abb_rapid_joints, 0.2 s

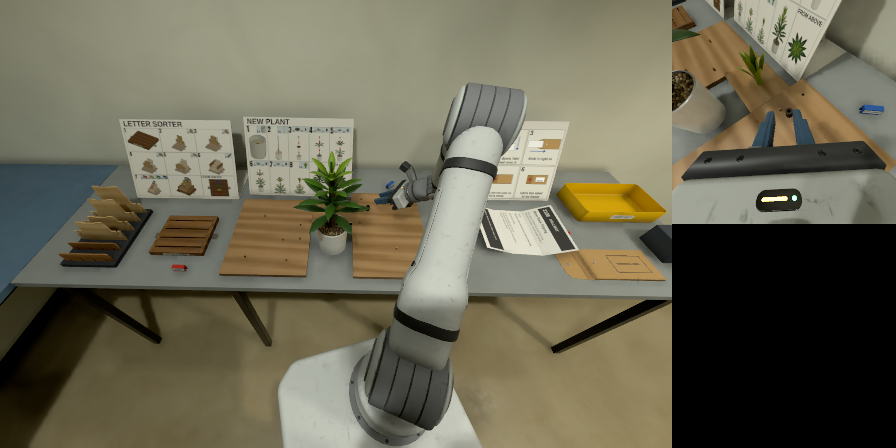R joints 36 45 106 79 50 39, 615 -201 95, 60 50 -63, 64 -77 0, 25. Torso joints 485. Base. Camera -1 130 739, 63 -17 -75, -26 -97 0
MoveAbsJ [36.4,44.8,105.5,78.6,50.2,38.7], vmax, fine, tool0;
g_MoveTo 25.4;
Set_torso [484.7];
Set_base [0.0,0.0,0.0];

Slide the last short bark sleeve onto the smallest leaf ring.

MoveAbsJ [35.3,48.7,103.6,81.9,48.6,36.0], vmax, fine, tool0;
Set_base [0.1,0.0,0.0];
